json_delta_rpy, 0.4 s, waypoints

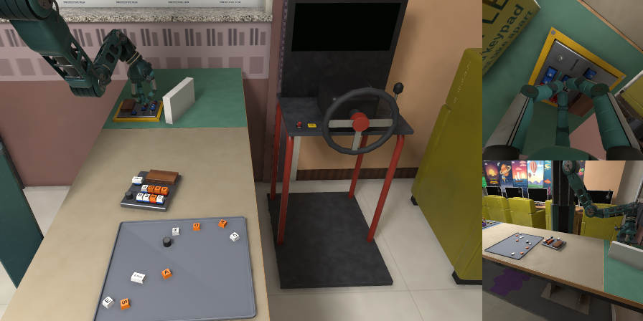R 437 296 857, 0 0 -100, -81 59 0, 9, tips 0 -8 152, 13 8 153, -13 8 153. Base. Camera -61 -949 1495, 50 64 -58, 79 -62 1

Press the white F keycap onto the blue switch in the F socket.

{"arm": {"position": {"x": -3.1, "y": -0.3, "z": -3.5}, "grip": 0.00, "thumb": {"thumb_x": 0.0, "thumb_y": 0.3, "thumb_z": -0.6}, "index": {"index_x": -7.9, "index_y": -2.0, "index_z": -2.7}, "middle": {"middle_x": 7.9, "middle_y": -3.0, "middle_z": -2.7}}, "base": {"forward": 1.0, "left": 0.1, "turn_left": 0.0}}
